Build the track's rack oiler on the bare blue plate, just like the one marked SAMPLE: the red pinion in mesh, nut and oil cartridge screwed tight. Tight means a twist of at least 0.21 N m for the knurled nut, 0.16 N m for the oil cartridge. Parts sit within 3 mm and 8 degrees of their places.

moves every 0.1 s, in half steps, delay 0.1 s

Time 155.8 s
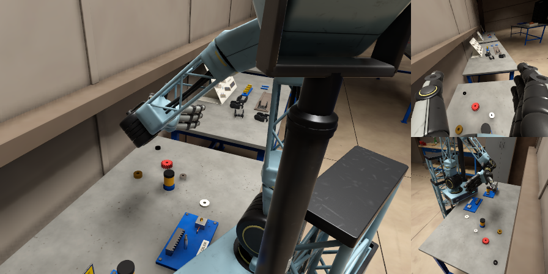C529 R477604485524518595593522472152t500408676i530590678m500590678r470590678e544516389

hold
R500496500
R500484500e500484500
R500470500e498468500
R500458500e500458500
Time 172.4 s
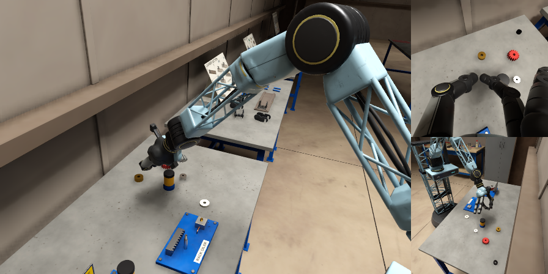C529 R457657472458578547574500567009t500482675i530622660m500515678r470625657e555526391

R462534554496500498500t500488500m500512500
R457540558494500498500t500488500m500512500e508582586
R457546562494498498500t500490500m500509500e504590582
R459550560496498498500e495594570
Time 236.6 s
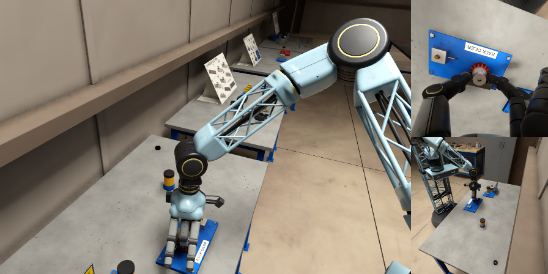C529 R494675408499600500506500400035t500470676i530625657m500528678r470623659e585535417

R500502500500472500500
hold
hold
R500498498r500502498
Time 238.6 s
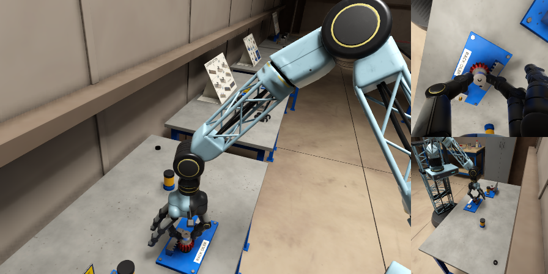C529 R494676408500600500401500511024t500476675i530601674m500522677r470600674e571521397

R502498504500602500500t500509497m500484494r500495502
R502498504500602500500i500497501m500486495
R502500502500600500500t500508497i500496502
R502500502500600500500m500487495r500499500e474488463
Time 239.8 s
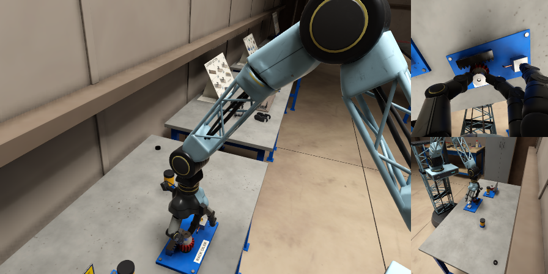C529 R494676409499600500579501562024t500474676i530594677m500521677r470595676e552514370

R502500498500606498500t500510497m500487496
R502500498500606498500m500488496
R500500498500606500500t500509497m500489496e472502461
R500500498500606500500t500508497
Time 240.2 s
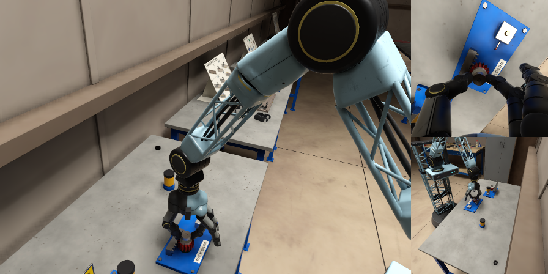C529 R494676409499600500599501485024t500475676i530594677m500522678r470595676e545515361

R500500498500604498500m500490496
R500500498500574498500
R500500498500532500500m500489496
Rt500509497m500486495
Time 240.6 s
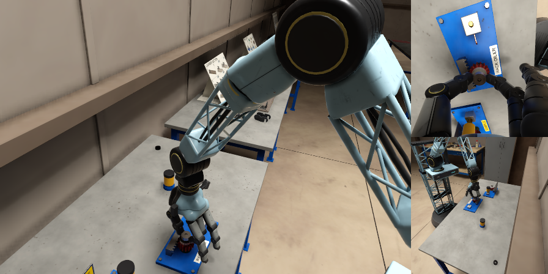C529 R494676409499600500577500436024t500475675i530594677m500522677r470595676e541516355

Rt500511497m500484495
Rt500510497m500486495
R500498500500492500500t500504499m500494498
R500498498500484500500t500499500m500501500
R500500498500468500500e500500498
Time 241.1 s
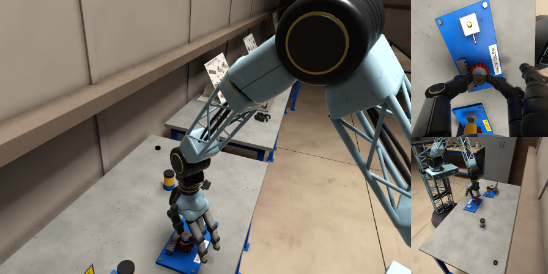C529 R494676409500600500580500440025t500474676i530594677m500523678r470595676e541516355

R500500498500450500500t500499500m500501500
R500500500500428500500m500501500
R502500502500410500500t500499500m500502500
R502500502500400500500t500498500m500502500
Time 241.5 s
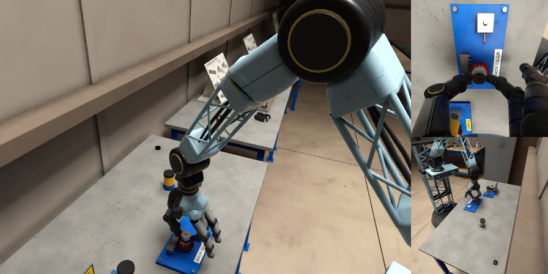C529 R494676409500600500598500478028t500473676i530594677m500524678r470595676e544515359

R500500500500396500500
R500498500500396502500t500498499e534496544
R502498502500396502500i500510495m500501500r500510495
R502498502500398500500t500499500i500517491m500501500r500517491
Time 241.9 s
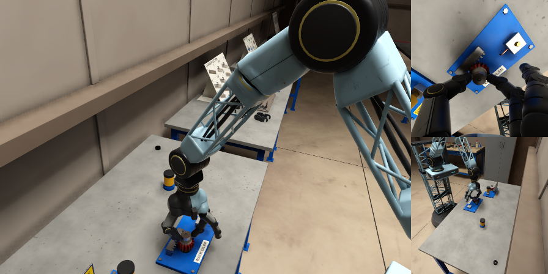C529 R494676409500600500584500554032t500471675i530595677m500526678r470595676e550514367

R498500500500398500500i500523486m500501500r500517490
R498500500500398500500m500501500r500515490e532502545
R502500500500398500500i500511491r500512491
R502500500500398500500i500507494r500509493
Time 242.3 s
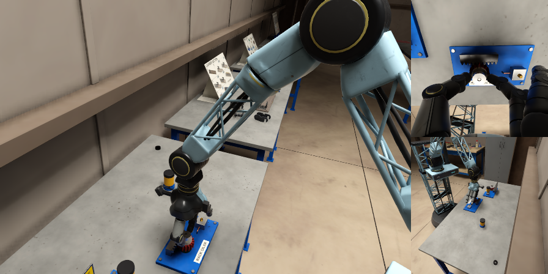C529 R494676409500600500513500599034t500470676i530619662m500527678r470617663e556515376

R500500498498396500500i500505495r500507495
R500500500498396500500i500504497
R500500502500398500500r500502498
R500500500500398500500e532514545
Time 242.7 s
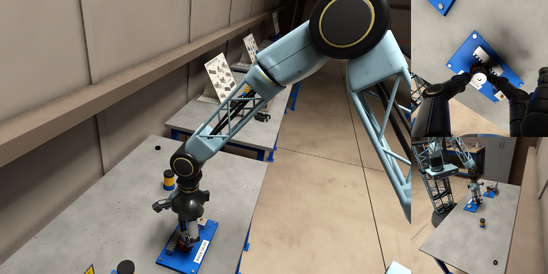C529 R494676409500600500438500579034t500470676i530625657m500527678r470624657e562516384

R500500500500398500500r500501499
R502500502500400500500r500503497
R500500498498402500500r500503497
R500500498500402500500r500505496
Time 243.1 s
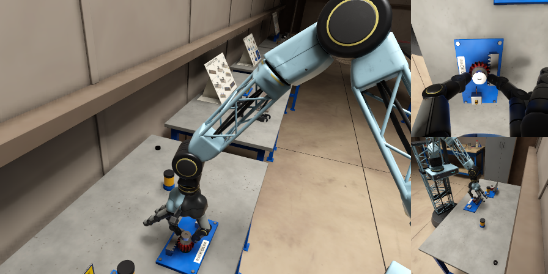C529 R494676409500600500403500523034t500470676i530625657m500527678r470621660e569520394

R500500502500402500500e532522545
R502500500500402500500r500505496
R500500500500402500500
R500502498500404500500r500501499
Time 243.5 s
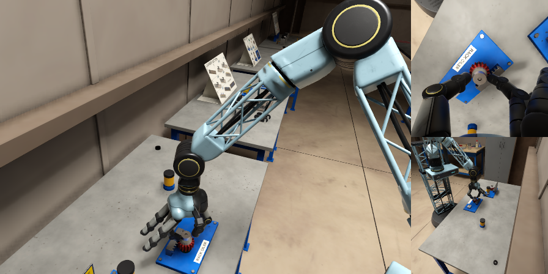C529 R494676408500600500418500442034t500470676i530625657m500527678r470624657e575524403

R500500500500406500500e530530545
R502500502500406500500
R502500502500406500500
R500502498500414500500
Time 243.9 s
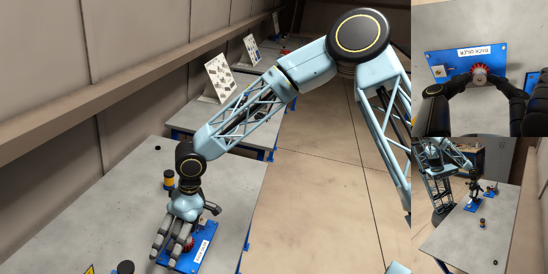C529 R494676409499600500468499405034t500470676i530625657m500527678r470625657e582531412

R498502498500446500500
R500500500
hold
hold
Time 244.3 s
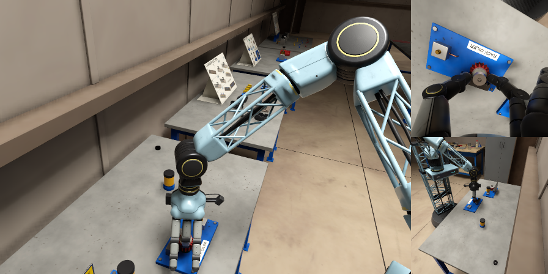C529 R494676408499600500501500400034t500470676i530625657m500527678r470625657e583533414

R500500500500504500500t500501500m500499500e500502502
R500500498500508500500t500504500m500496500e498500498
R500500498500514500500e496496494
R500500498500520500500t500504500m500496500
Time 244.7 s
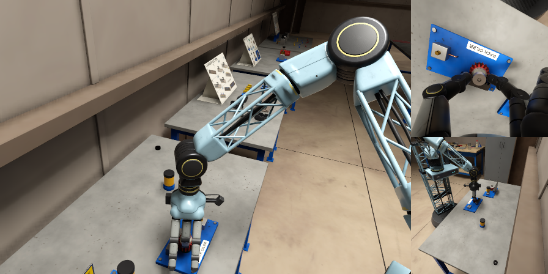C529 R494676408499600500495500400029t500472676i530625657m500525678r470625657e583533414

R500500500500534500500m500497499r500499501
R500500500500550500500t500506498i500497502m500491497r500496503
R500498500500570500500t500510496i500493506m500484494r500493506e481478473
R500498500500586500500t500512496i500493506m500481493r500493506
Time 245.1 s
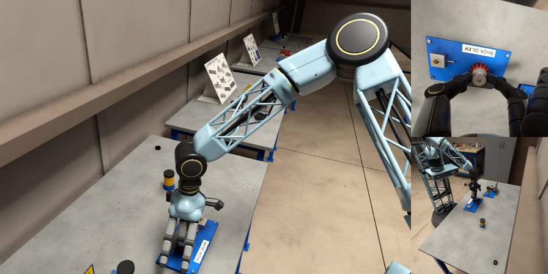C529 R494676408499600500466500406025t500474675i530622659m500522677r470622659e580529410

R500498500500594500500t500513496i500492506m500481493r500492506
R500498500500598500500i500492506r500492506
R500498500500598500500i500492506r500492506e474476461
R500498502500598500500i500492505r500492505
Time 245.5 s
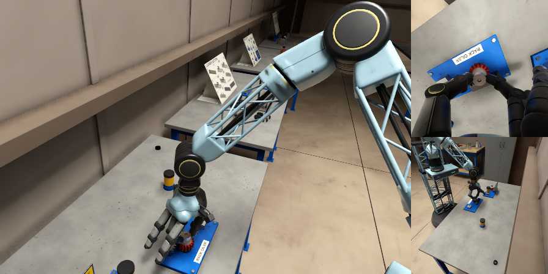C529 R494676408500600500413500452024t500475675i530613666m500522677r470613667e574523401

R500498502500598500500i500492505r500492505
R500498500500598500500t500511496i500493504m500482493
R500498502500598500500i500493504m500483494r500494503
R502498502500600500500
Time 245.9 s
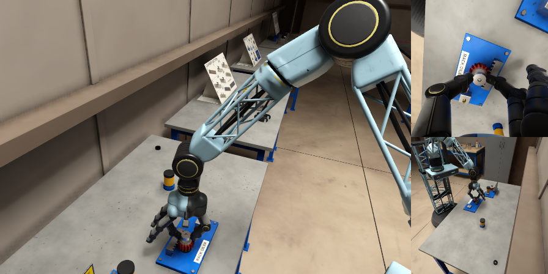C529 R494676408500600500406500533024t500475675i530603673m500522677r470604672e567519391

R502498502500602500500t500510497i500495502r500495502e476486461
R502498502500604500500r500495502
R502498502500604500500i500497501r500495502
R502498500500602500500i500496501m500484495
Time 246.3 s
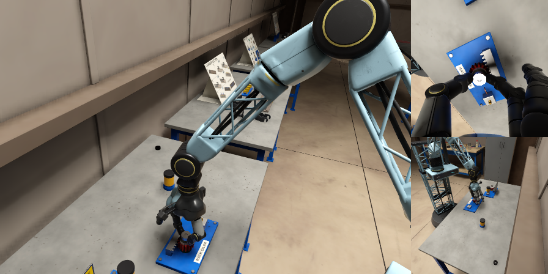C529 R494676409499600500448500585024t500475675i530598675m500522677r470598675e561516383

R504498500500602500500
R504500500500604500500t500509497i500498501m500486495
R504500500500604500500m500487495e474494465
R504498500500602498500t500508497m500488496
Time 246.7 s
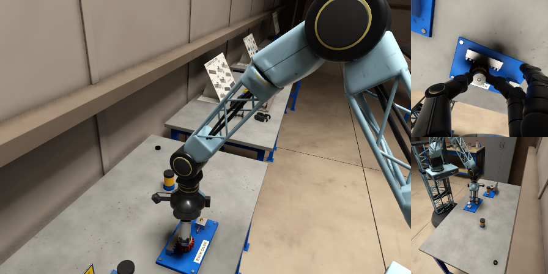C529 R494676409499600500524500597024t500475676i530595676m500522678r470595676e555515374

R504500498500602498500m500489496
R502500498500602500500
R502498498500602500500m500489496
R502500498500602500500t500509497m500487495
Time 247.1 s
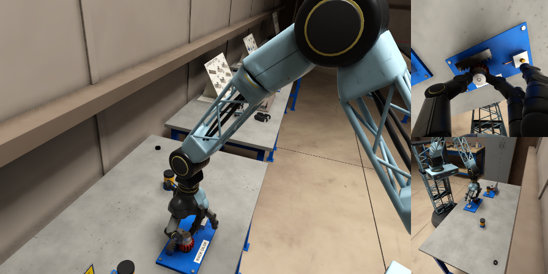C529 R494676409499600500585501553024t500474675i530594676m500522677r470595676e548514365

R502500498500604500500t500510497m500487495e474502463
R500498498500604500500t500511497m500485495
R500498498500602498500
R500498498500602498500
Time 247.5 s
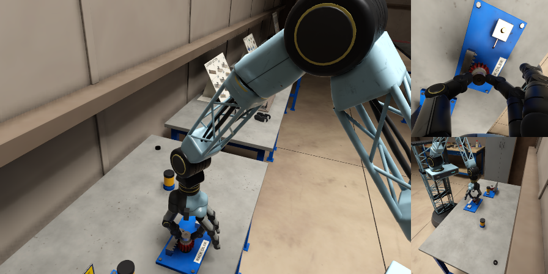C529 R494676409499600500597501477024t500474676i530594676m500522677r470595676e542515357

R500500498500580500500
R500500498500538500500t500509497m500487496
Rm500488496
Rt500508497
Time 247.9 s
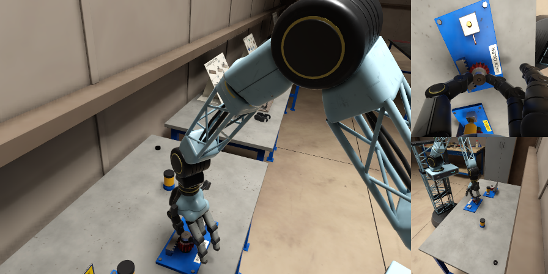C529 R494676409500600500576500435024t500475676i530594676m500522678r470595676e539516352

Rm500489497
R500498500500494500500t500504499m500494499
R500498500500488500500t500501500m500499500
R500500500500474500500t500499500m500500499e502500500
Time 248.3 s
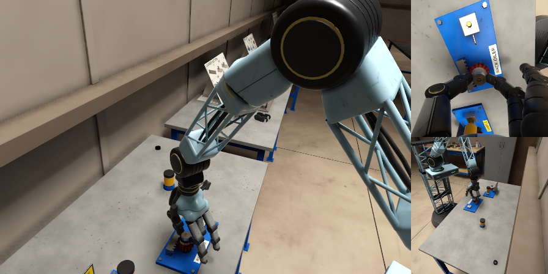C529 R494676409500600500579500439025t500474676i530594676m500523678r470595676e539516353

R500500500500456500500m500501500
R500500500500434500500t500499500
R502500502500412500500t500499500m500501500
R502500502500400500500t500497500m500503500
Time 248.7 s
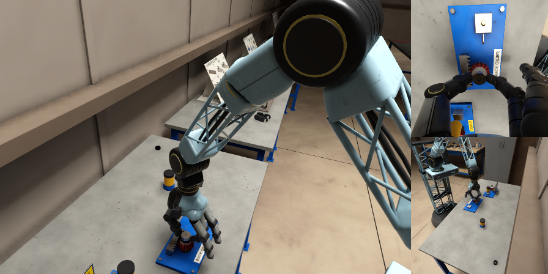C529 R494676409500600500596500473028t500473676i530594676m500524678r470595676e542516356

R500500500500396502500t500496499m500503499
R500500500500396502500t500498500i500502499r500502499
R502498500500398500500i500515492m500501500r500515492
R500498500500398500500i500517491r500517491
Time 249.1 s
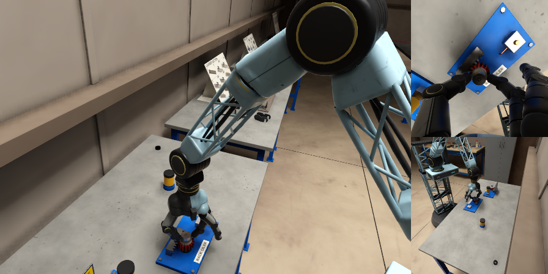C529 R494676409500600500582500558034t500470676i530598674m500527677r470599674e548515364

R500500500500398500500i500516490m500501501r500516490
R500500500500396500500i500515489r500515489
R500500500498396500500i500513490r500512491e534502548
R500500500498398500500i500509494r500509493
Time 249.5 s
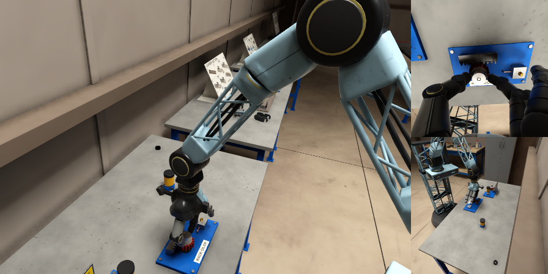C529 R494676409500600500526500597035t500470676i530617663m500528678r470618662e554515373

R502500502500398500500i500505496
R500500498500398500500i500502498
R500500498500398500500r500501499
R500500502498398500500i500501499e534510548
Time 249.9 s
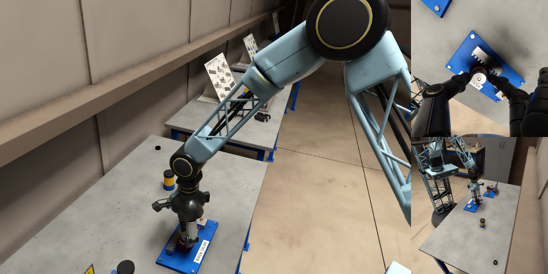C529 R494676409500600500442500582035t500470676i530624657m500528678r470624657e560516381

R500500500498398500500
R500500500500398500500
R500500498500398500500e534516546
R500500498500398500500
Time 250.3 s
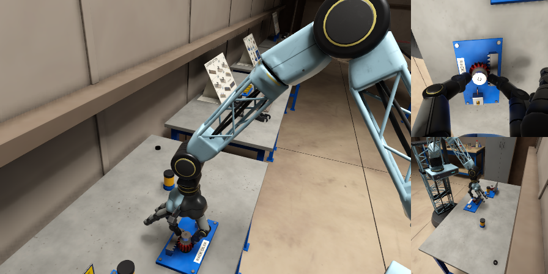C529 R494676408500600500404500527035t500470676i530625657m500528678r470625657e567519391

R502500502500400500500
R500500500500402500500
R500500498500404500500
R500500500500404500500e532526545
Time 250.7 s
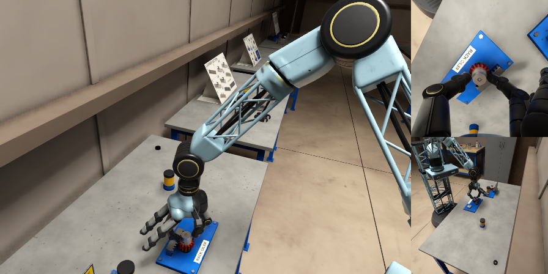C529 R494676408500600500412500453035t500470676i530625657m500528678r470625657e573523400

R502500500500404500500
R500500502500406500500
R500502500500408500500
R500502498500412500500
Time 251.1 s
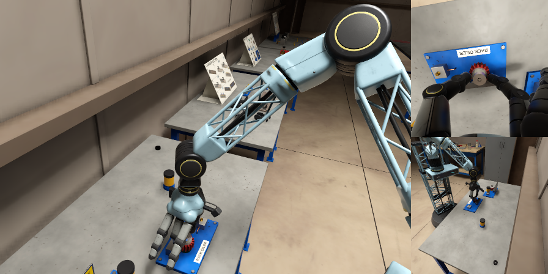C529 R494676408499600500466500406035t500470676i530625657m500528678r470625657e580529409

R502500500500442500500
hold
R498500498500498500500
hold
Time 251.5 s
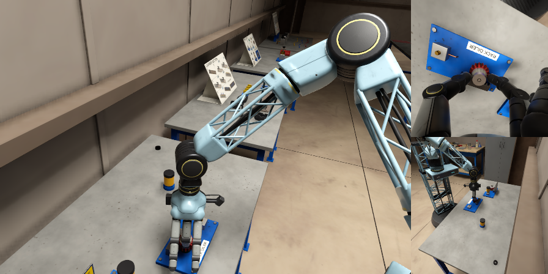C529 R494676408499600500500500400035t500470676i530625657m500528678r470625657e581531412

Rt500502500m500498500
R500498500500504500500t500505500m500494500
R500498498500508500500t500505500
R500500498500514500500t500505500m500494500e498498500
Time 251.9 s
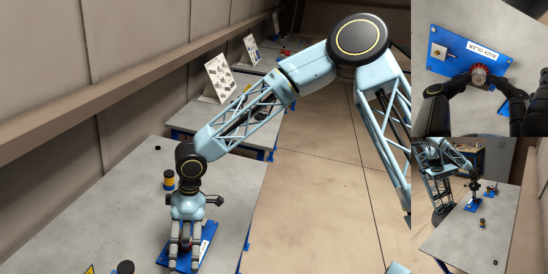C529 R494676408499600500498500400029t500472676i530625657m500525678r470625657e581531411

R500500500500518500500t500500499m500494500
R500500500500532500500t500502499m500498499
R500500498500548500500t500509497i500497503m500487495r500497503
R500500500500568500500t500519494i500494505m500474489r500493506
